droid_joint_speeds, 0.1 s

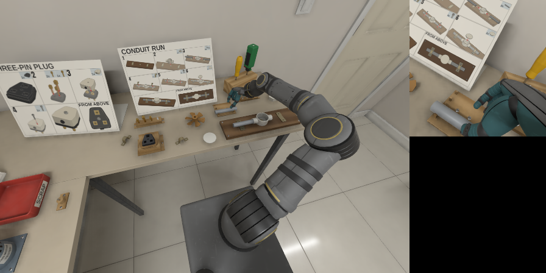R joints -104 -51 -112 89 -19 39 -10, 553 -142 57, 0 39 -92, 100 -1 0, 19, tips 13 18 105, 13 61 106, 5 37 62. Torso joints 464. Base. Head -16 53. Camera 11 138 578, 58 -16 -80, -27 -96 0

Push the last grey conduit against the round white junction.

[-0.07, -0.07, -0.10, 0.13, -0.06, -0.21, 0.02, 0.76, 0.000, 0.000, 0.000, 0.000, 0.000, 0.000, 0.000, 0.000, 0.000, 0.000, 0.000, 0.000, 0.00, 0.00, 0.00]
